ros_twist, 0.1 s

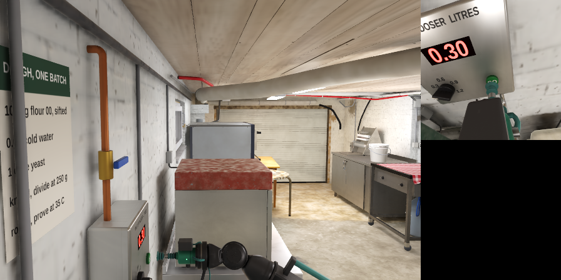R 220 932 1346, 0 100 0, 100 0 0, 40. Camera -608 809 1713, 100 -1 -9, -1 -100 0

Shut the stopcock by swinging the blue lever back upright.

twist: {linear: {x: -0.050, y: -0.018, z: 0.182}, angular: {x: 0.00, y: 0.00, z: 0.00}}
gripper: {position: 0.040}
